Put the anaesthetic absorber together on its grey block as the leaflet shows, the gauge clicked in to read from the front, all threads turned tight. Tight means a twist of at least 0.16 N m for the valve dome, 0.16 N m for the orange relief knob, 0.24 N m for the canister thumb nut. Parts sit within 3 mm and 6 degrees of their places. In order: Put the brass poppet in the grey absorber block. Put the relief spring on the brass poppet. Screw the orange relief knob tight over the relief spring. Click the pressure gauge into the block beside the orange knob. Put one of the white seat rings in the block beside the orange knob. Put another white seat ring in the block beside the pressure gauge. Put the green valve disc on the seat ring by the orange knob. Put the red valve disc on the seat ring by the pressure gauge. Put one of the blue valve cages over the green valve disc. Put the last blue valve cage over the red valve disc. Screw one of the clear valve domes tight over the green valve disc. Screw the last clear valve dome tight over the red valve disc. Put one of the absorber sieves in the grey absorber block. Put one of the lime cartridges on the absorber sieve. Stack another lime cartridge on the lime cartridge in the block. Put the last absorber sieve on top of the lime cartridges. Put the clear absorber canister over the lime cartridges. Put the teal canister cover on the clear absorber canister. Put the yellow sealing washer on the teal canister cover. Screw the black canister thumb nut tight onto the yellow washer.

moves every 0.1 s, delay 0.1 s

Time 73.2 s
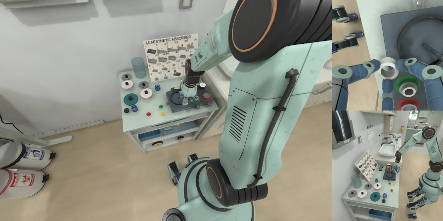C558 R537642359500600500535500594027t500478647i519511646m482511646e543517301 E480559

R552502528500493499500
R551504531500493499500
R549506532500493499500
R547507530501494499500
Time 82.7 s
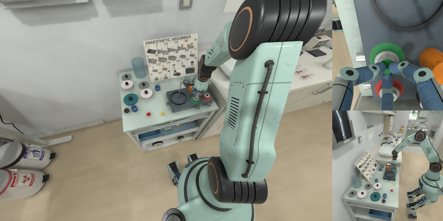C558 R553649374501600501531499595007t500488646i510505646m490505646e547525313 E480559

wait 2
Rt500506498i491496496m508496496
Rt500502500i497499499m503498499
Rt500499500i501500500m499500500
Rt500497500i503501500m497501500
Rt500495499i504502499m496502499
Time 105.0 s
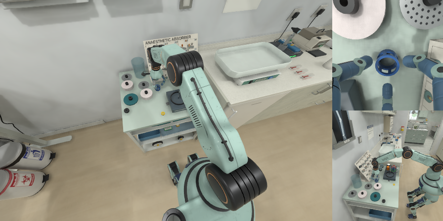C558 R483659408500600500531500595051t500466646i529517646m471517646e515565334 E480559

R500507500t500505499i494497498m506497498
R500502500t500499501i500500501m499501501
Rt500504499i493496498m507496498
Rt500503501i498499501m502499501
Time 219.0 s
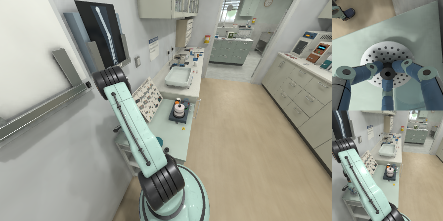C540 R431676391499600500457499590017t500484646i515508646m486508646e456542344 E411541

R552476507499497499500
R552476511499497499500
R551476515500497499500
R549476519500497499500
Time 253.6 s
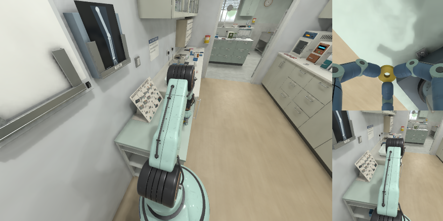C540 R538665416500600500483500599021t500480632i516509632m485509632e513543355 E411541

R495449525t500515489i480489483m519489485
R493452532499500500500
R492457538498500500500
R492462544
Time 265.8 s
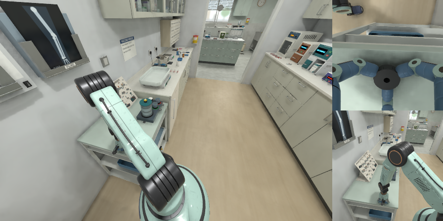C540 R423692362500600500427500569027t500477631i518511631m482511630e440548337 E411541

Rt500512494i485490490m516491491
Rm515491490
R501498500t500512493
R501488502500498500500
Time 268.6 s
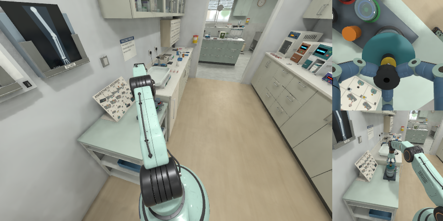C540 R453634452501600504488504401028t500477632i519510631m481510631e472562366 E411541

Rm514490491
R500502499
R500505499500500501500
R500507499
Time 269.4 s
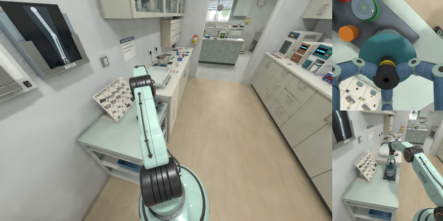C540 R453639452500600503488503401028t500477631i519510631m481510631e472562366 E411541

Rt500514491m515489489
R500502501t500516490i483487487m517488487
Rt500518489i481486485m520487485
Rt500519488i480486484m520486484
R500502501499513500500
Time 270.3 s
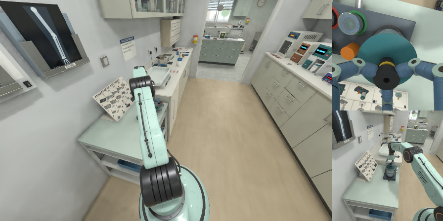C540 R453639452502600503428503431027t500477631i519510631m482510631e471564367 E411541

R500502501500558500500
R500502501500558500500
R500502501499558500500
R500502500499559500500
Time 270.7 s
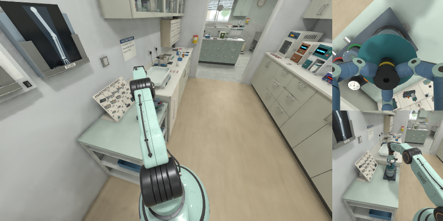C540 R453639452503600500401503511027t500477631i519509631m482510631e471568368 E411541

R500502500500559500500
R500502500500559499500
R500502500499558500500
R500502500500559500500
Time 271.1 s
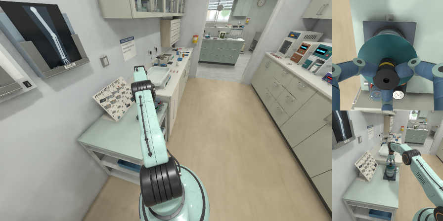C540 R453640452502600498446503584027t500477631i518510631m482510631e472571370 E411541

R500502500500559500500
R499502500500559500500
R499502500500559500500
R499502500500559500500
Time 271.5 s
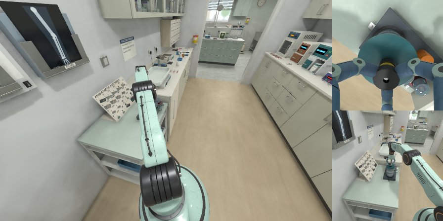C540 R453640453499600498531503595027t500477631i518510631m481510631e473570370 E411541

R499502500499558500500
R499502500499558499500
R499502500500558499500
R499502500500559500500
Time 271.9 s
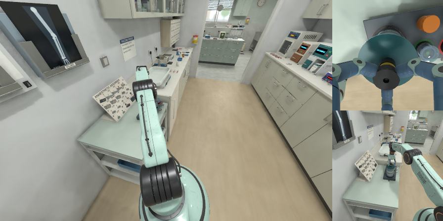C540 R453640452497600499593503537027t500477631i518510630m481510631e473568369 E411541

R499502500500559500500
R499502500500558499500
R499502500500558499500t500519487i481485485m519486485
R499502500500558499500
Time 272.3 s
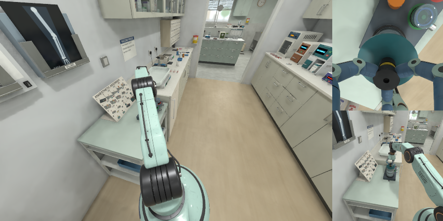C540 R454640452497600502587503451027t500477631i518510630m481510631e473564367 E411541

R499502501500558500500
R499502501500545500500t500510495i490492494m511492494
R499502501500522500500t500500501i499500500m501499500
Rt500498500i501501500m499500500
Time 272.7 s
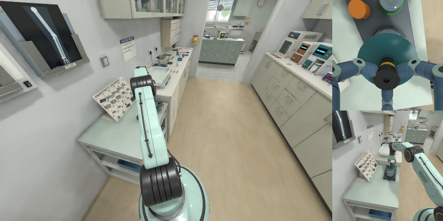C540 R453640452498600503543504410029t500476631i519510631m481511631e473563367 E411541

Rt500496500i502501500m497501500
Rt500494500i505503500m495502500
Ri506503501m494503501
Rt500498501i505503501m495503501
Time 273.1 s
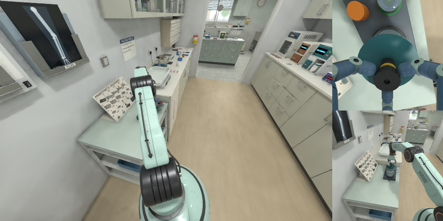C540 R453640452498600503542504409040t500471632i524513631m476513632e473563366 E411541

Ri502501501m498502501
R500499500500488499500
R500499500500466499500
R500499500500450499500
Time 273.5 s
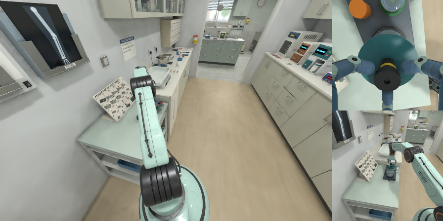C540 R453640452499600503563503422043t500470632i526514632m474515633e473563367 E411541

R500499500500446499500
R500499500500444499500
R500500500501444499500
R500500500501445499500
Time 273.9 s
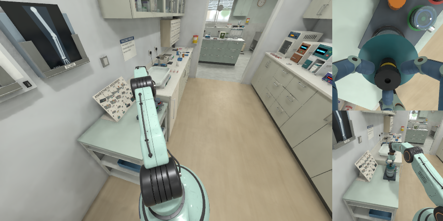C540 R453640452499600502600501495043t500470632i526514632m474515633e473564367 E411541

R500500500500445499500
R500500500500445499500
R500500500500445499500
R500499500500444499500
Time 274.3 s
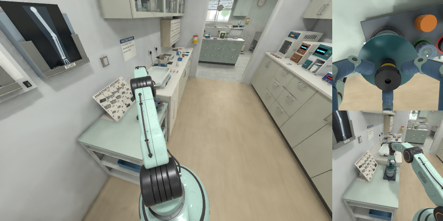C540 R453640452499600502570499572043t500470632i526514632m474515633e473564367 E411541

R500500500500445500500
R500500500500445500500
R500500500500446499500
R499500500500445499500
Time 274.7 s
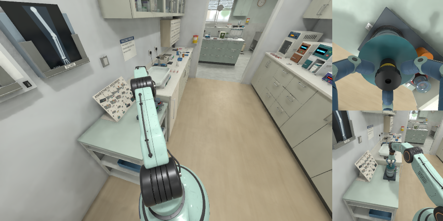C540 R453640452500600501493499600043t500470632i526514632m474515633e472565367 E411541

R499500500500445500500
R500500500500445500500
R501500500500445500500
R500500500500446499500
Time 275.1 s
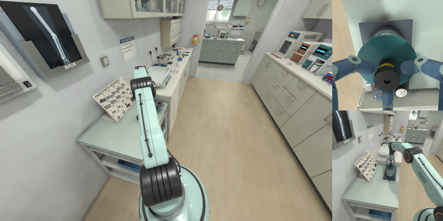C540 R453640452499600501421499561043t500470632i526514632m474515633e473565367 E411541

R500500500500445499500
R499500500500444500500
R500501500500445500500
R500501500500445500500
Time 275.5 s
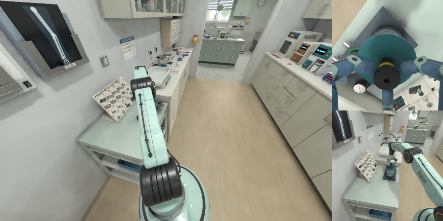C540 R453640452500600501402500481043t500470632i526514632m474515633e472565368 E411541

R500501500500446500500
R500501500500445500500
R500501500500445500500
R500501500500457500500t500506500i496498500m504497500
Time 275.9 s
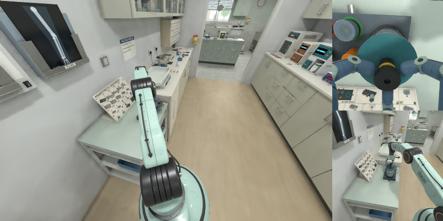C540 R453640452500600500449500414043t500470632i526514632m474515633e472566368 E411541

R500500501500480500500
Rt500505500i496498500m504497500
R500500500t500503500i496498500m504498500
Ri496498500m505498500
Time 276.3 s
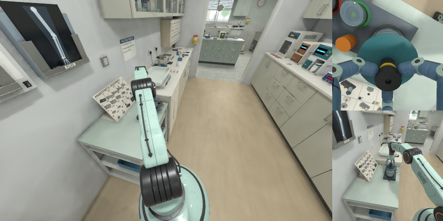C540 R453640452500600500465500406033t500477633i522512633m478512633e472567368 E411541

Rt500498500i499500500m501500500
Rt500505496i491495494m510495494
Rt500513491i481489486m518489486
Rt500518488i476486480m524486479
Rt500517490i477487482m523487482
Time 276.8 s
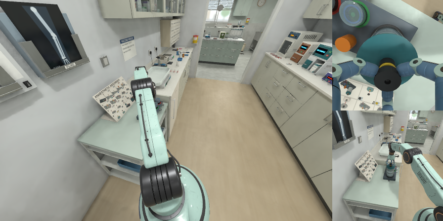C540 R453640452500600500464500407028t500478631i519511631m481511631e472567368 E411541

hold
Rm521487483
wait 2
R500499500500523500500
R500499500500547500500
R500499500500555500500
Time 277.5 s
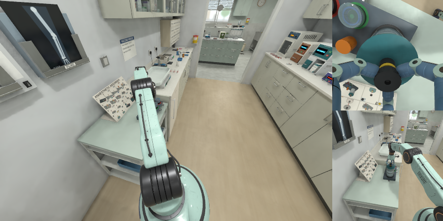C540 R453641452500600500443500418027t500478631i519511631m482511631e472566368 E411541

R500499500500556500500
R500499500499556500500
R500499500499555500500i478486483m521485483
R500499499500555499500
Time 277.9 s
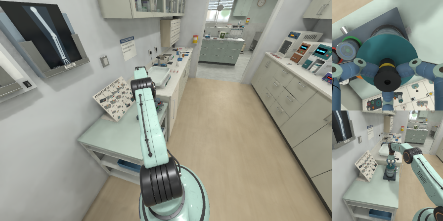C540 R453641452500600500401500488027t500478631i519511631m482511631e472567368 E411541

R500499499500556499500
R500499499500556500500
R500499499500556500500
R499499499500555500500
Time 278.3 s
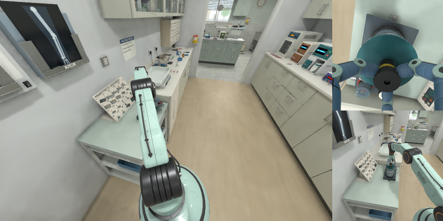C540 R453641452500600500425500567027t500478631i518511631m481510631e472567368 E411541

R499499499500555500500
R499499499500555500500
R499499499500556500500
R499499499500556499500i480485483m522486482
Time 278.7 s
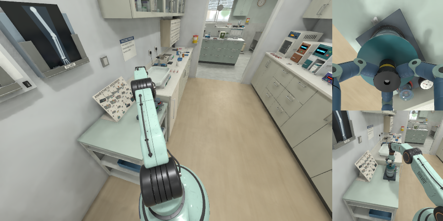C540 R453641452500600500501500600027t500478631i518511631m481510631e472567368 E411541

R499499499500555499500
R499499499500555500500
R498499500500555500500
R498499500500556499500
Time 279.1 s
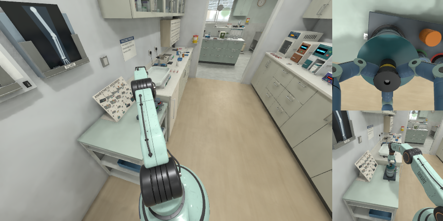C540 R453641452500600500575500567027t500478631i518511631m481510631e472567368 E411541

R498499500500556499500
R498499500501555499500
R498499500501556499500
R498499500500556500500
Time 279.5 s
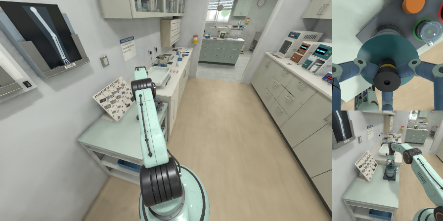C540 R453641452500600500599500488027t500478631i518511631m481511631e472567368 E411541

R498499501500556500500
R499499501500555499500
R499499501500552499500t500513492i484488488m517488487
R499499501500532500500t500504498i494495497m507495497
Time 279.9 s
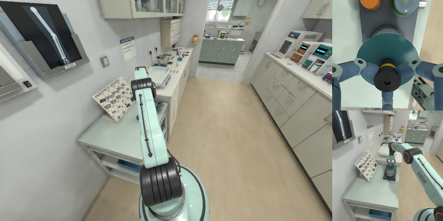C540 R453641452500600500557500418027t500478631i518511631m481511631e472567368 E411541

R499499501500511500500t500499500i500501500m499500500
Rt500497500i501501500m498501500
Rt500495500i503502499m497502499
Rt500493500i505502499m495503499
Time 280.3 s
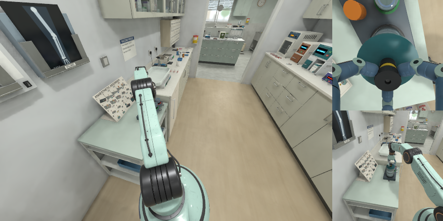C540 R453640452500600500540500409033t500475632i521513632m479512633e472567368 E411541

Rt500496501i505502500m495503500
Rm497502501
R500500500500496500500i501501501
R500500500500477500500
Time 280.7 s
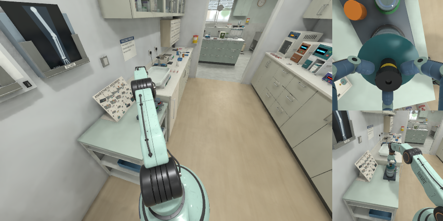C540 R453640452500600500541500409043t500470632i526515632m474515632e472567368 E411541

R500499500500456500500
R500499500500446500500
R500499500500444501500
R500499500500445501500
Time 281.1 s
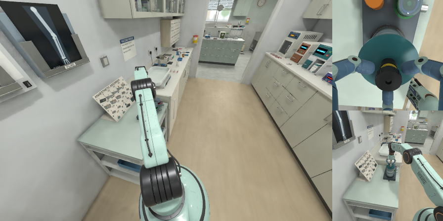C540 R453640452500600500589500454044t500470633i526515633m474515633e472567368 E411541

R500499500500445500500
R500500499500445500500
R500501500500445501500
R500500500500446501500
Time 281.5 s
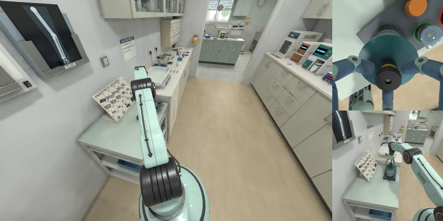C540 R453640452500600500593500536044t500470633i526515633m474515633e472567368 E411541

R500500500500445500500
R500500500500444500500
R500500500500444500500
R500500500500445500500
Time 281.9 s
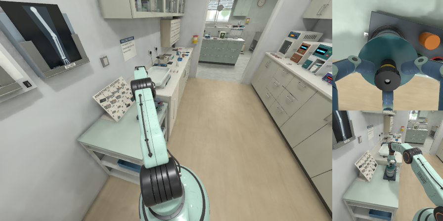C540 R453640452500600500535500594044t500470633i526515633m474515633e472567368 E411541

R500500500500445500500
R500500500500444501500
R500500500499445501500
R500500500500444500500
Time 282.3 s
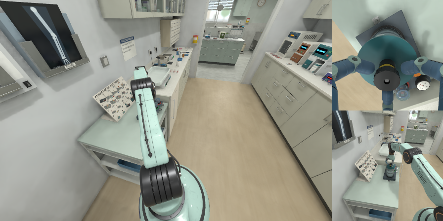C540 R453640452500600500453500588044t500470633i526515633m474515633e472567368 E411541

R500500500500444500500
R500500500500444500500
R500501500500445500500
R500500500500445500500
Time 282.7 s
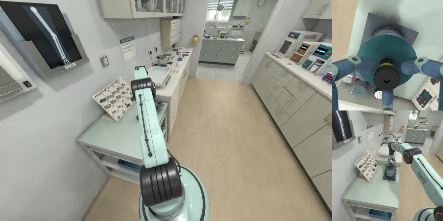C540 R453640452500600500403500523044t500470633i526515633m474515633e472567368 E411541

R500499500500445500500
R500500500500445501500
R500501500500445501500
R500502500500445500500
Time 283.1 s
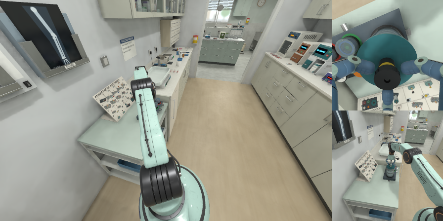C540 R453640452500600500418500442044t500470633i526515633m474515633e472567368 E411541

R500501500500449500500t500506500i496497500m504497500
R500500500500468500500
R500500500500489500500i496497500m504497500
Rt500503500i496497500m505497500
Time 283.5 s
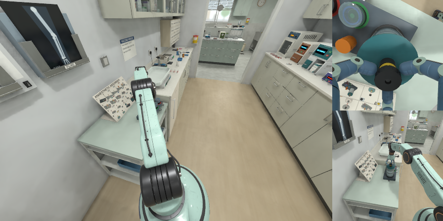C540 R453640452500600500465500406035t500476633i522513633m477513633e472567368 E411541

Ri496498500m505498500
Rt500498500i500500499m502499500
Rt500505496i490494494m510495494
Rt500513492i481489486m518489486
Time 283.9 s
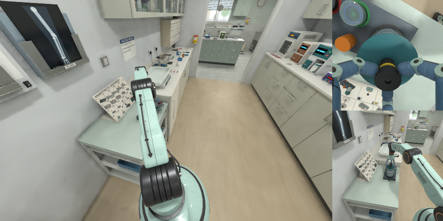C540 R453641452500600500466500406031t500476632i521512632m480511633e472567368 E411541

Rt500514492i480489486m519489485
Rm518490487
Rt500514492i480488485m519488485
Rt500516490i478487482m521487482
Ri477486481m522486481
R500499500500504500500
R500499500500524500500t500516490
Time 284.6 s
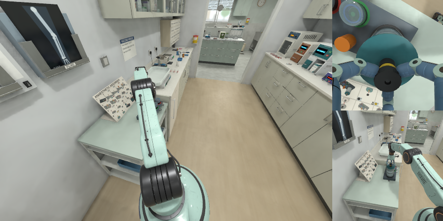C540 R453641452500600500465500406027t500478631i519511631m482511631e472567368 E411541

R500499500500545500500
R500499500500553500500
R500499500500555500500
R500499500500556500500
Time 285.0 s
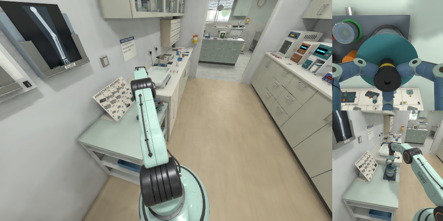C540 R453641452500600500415500448027t500478631i519511631m482511631e472567368 E411541

R500499500500555499500
R500499499500555499500
R500499499500555500500
R500499499500555500500
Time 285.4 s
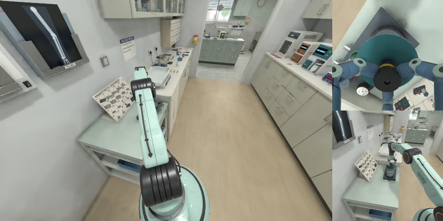C540 R453641452500600500404500529027t500478631i518511631m482511631e472567368 E411541

R500499499500556500500
R499499499500555500500
R499499499500555500500i479485482
R499499499500555500500
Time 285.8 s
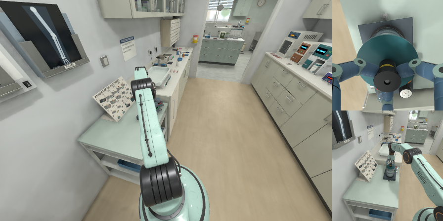C540 R453641452500600500458500591027t500478631i518511631m482511631e472567368 E411541

R499499499500555499500
R498499499500555499500m521485482
R498499499500555500500
R498499499500556500500
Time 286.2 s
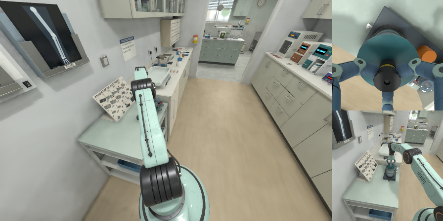C540 R453641452500600500541500591027t500478631i519511631m482510631e472567368 E411541

R498499500500555499500
R498499500500556499500
R498499500500556499500
R498499500500556499500
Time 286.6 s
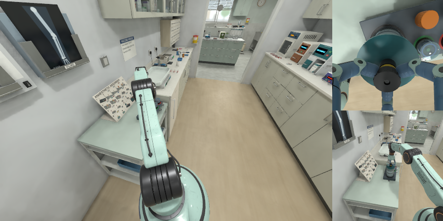C540 R453641452500600499596500530027t500478631i518511631m481510632e472568369 E411541

R498499500501555499500
R498499500501556499500
R498499501500555500500
R498499501500554500500
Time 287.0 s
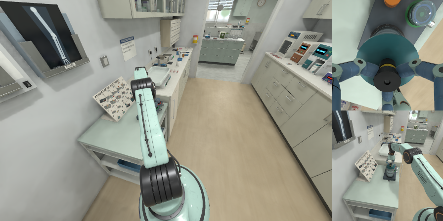C540 R453641452500600500586500448027t500478631i519511631m481510632e472567368 E411541

R499499501500551499500t500513493i483488488m517488487
R499499501500532499500t500505498i494495497m507495497
R499499501500511500500t500499500i501500500m499500500
Rt500497500i502501500m498501500
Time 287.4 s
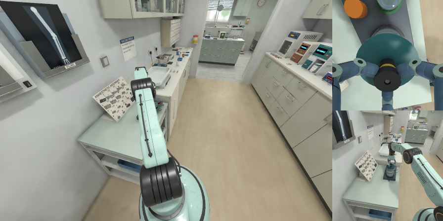C540 R453641452500600500541500409029t500477632i520512632m481511633e472567368 E411541

Rt500495500i503502499m496502499
Rt500493500i505503499m494503499
Rt500496501i505502500
Ri503501501
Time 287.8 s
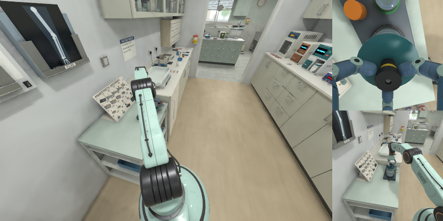C540 R453641452500600500541500409040t500471632i524514632m476514632e472567368 E411541

R500500500500496500500i501500501m499501501
R500500500500476500500m500500501
R500499500500456500500
R500499500500447500500
